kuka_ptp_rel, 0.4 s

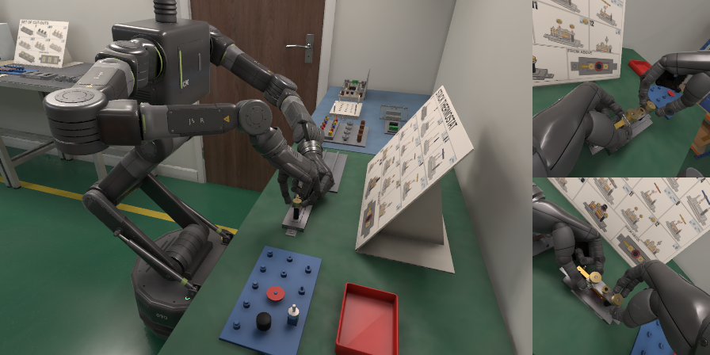R joints 81 71 -82 107 67 -55 31, 507 -327 67, -2 0 -100, 98 21 -2, 21, tips 15 28 125, 24 64 125, 6 65 126, -10 41 57, -22 41 52. L joints 67 -1 -83 61 91 -17 41, 513 -266 34, -32 -82 -47, -93 36 0, 6, tips 16 -32 125, 16 -61 125, 7 -44 65, -10 -42 57, -21 -41 52. Torso joints 253. Base. Camera 627 -962 491, -25 83 -50, 95 30 1

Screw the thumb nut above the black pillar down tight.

R: PTP_REL {A1 0.03, A2 -0.04, A3 -0.04, A4 -4.40, A5 13.03, A6 2.58, A7 -21.99}
R: GRIP(0.0)
R: SET_thumb({thumb_x -0.1, thumb_y 9.8, thumb_z -1.0})
R: SET_index({index_x 0.4, index_y -7.5, index_z 0.2})
R: SET_middle({middle_x 0.0, middle_y -8.1, middle_z -0.2})
R: SET_ring({ring_x 0.1, ring_y 0.4, ring_z 7.5})
R: SET_little({little_x 0.9, little_y -1.3, little_z 7.2})
L: PTP_REL {A1 0.01, A2 0.03, A3 -0.04, A4 0.04, A5 -0.06, A6 0.04, A7 0.10}
L: GRIP(0.0)
